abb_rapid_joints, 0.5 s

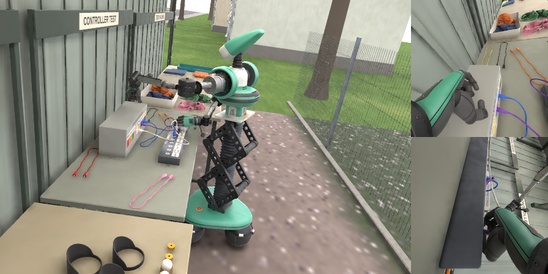R joints 45 9 -108 99 -55 -58 37, 323 211 881, 93 17 -33, -7 95 31, 0, tips 8 38 103, 19 57 109, 7 45 63, -10 44 55, -22 42 51. L joints 88 81 -87 82 123 -65 -31, 484 412 1041, -16 -26 -95, -87 50 1, 14, tips 17 -26 106, 17 -68 108, 6 -43 74, -10 -41 66, -21 -39 60. Torso joints 316. Base. Camera -731 2049 1646, 38 -85 -36, -88 -45 13
T_ROB_R: MoveAbsJ [44.8,8.8,-108.1,99.1,-54.6,-58.5,36.9], vmax, fine, tool0;
T_ROB_R: g_MoveTo 0.0;
T_ROB_R: Set_thumb [8.2,38.1,103.2];
T_ROB_R: Set_index [18.7,56.9,109.0];
T_ROB_R: Set_middle [6.6,45.1,62.5];
T_ROB_R: Set_ring [-9.8,43.5,55.4];
T_ROB_R: Set_little [-22.2,41.8,50.8];
T_ROB_L: MoveAbsJ [88.5,80.7,-86.9,81.8,123.2,-64.7,-31.2], vmax, fine, tool0;
T_ROB_L: g_MoveTo 14.5;
T_ROB_L: Set_thumb [17.3,-26.1,106.0];
T_ROB_L: Set_index [17.3,-67.8,107.6];
T_ROB_L: Set_middle [6.2,-43.3,74.3];
T_ROB_L: Set_ring [-9.9,-40.6,66.0];
T_ROB_L: Set_little [-21.1,-39.3,59.8];
Set_torso [315.7];
Set_base [0.0,0.0,0.0];

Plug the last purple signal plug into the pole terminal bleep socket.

T_ROB_R: MoveAbsJ [45.4,9.0,-107.1,101.6,-52.6,-59.0,34.3], vmax, fine, tool0;
T_ROB_R: Set_thumb [18.5,47.7,99.4];
T_ROB_R: Set_index [21.7,42.9,100.1];
T_ROB_R: Set_middle [6.6,45.0,62.0];
T_ROB_R: Set_ring [-10.4,43.2,54.9];
T_ROB_R: Set_little [-22.4,42.6,50.0];
T_ROB_L: MoveAbsJ [88.4,80.7,-86.9,81.8,123.2,-64.6,-31.3], vmax, fine, tool0;
T_ROB_L: g_MoveTo 14.6;
T_ROB_L: Set_thumb [17.3,-25.9,106.0];
T_ROB_L: Set_index [17.2,-67.7,107.6];
T_ROB_L: Set_middle [6.2,-43.3,74.4];
T_ROB_L: Set_ring [-10.0,-40.7,65.9];
T_ROB_L: Set_little [-20.9,-39.3,60.0];
Set_base [0.1,0.2,0.0];
